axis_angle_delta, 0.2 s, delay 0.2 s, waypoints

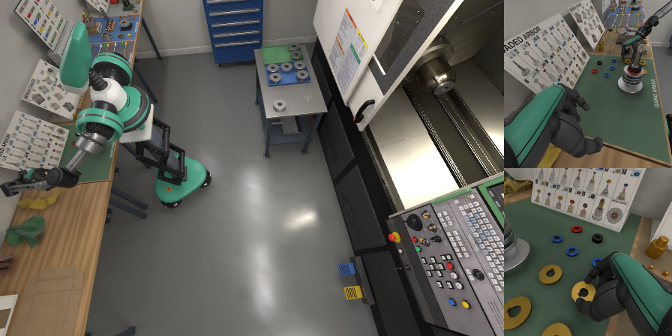R 420 -224 19, -8 50 -86, 99 17 0, 16, tips 16 25 124, 16 68 125, 6 44 69, -10 40 61, -21 40 55. L 497 273 202, -41 -28 -87, -57 82 1, 35, tips 15 -13 125, 15 -81 125, 7 -44 74, -10 -41 66, -21 -39 60. Base. Camera -684 943 1361, -4 -43 -90, -99 13 -2

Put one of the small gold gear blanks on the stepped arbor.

right position: 0.0 0.1 0.7; rotation: -0.22 -0.30 -0.93 0.4; gripper: 0.2; thumb: 0.0 1.0 -0.2; index: 0.1 -1.1 -0.2; middle: 0.0 0.0 -0.2; ring: 0.0 0.1 -0.1; little: 0.0 0.1 -0.1
left position: 0.1 0.0 0.0; rotation: -0.48 0.70 0.52 0.5; gripper: 3.5; thumb: 0.0 0.1 0.0; index: 0.0 0.0 0.0; middle: 0.0 0.0 0.0; ring: 0.0 0.0 0.0; little: 0.0 0.0 0.0
base: 0.0 0.0 0.0
